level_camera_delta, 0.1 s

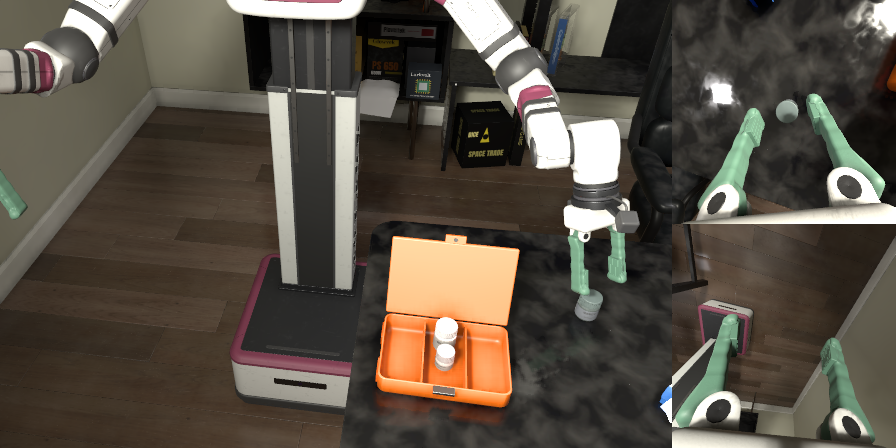R -516 524 695, 0 100 0, -99 0 14, 100. L 406 644 668, 15 91 -38, -92 0 -38, 55. Camera 724, 0 63 78, 100 0 0

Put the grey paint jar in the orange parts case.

R500500500 L499504499500500500500
